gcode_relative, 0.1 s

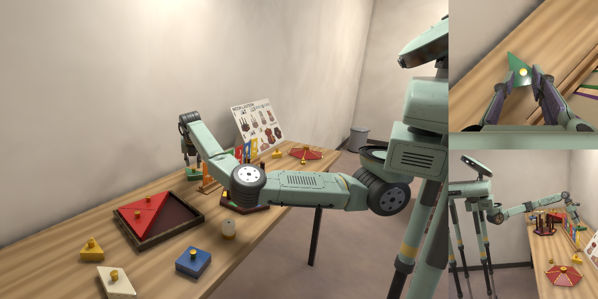R 921 -22 85, 32 -38 -87, -76 -65 1, 33. Base. Camera 230 751 517, 53 -78 -34, -83 -56 0

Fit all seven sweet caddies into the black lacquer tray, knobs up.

G91 G1 X2.3 Y-2.2 Z-7.3 A0.2 B-0.2 C0.1 S28.0
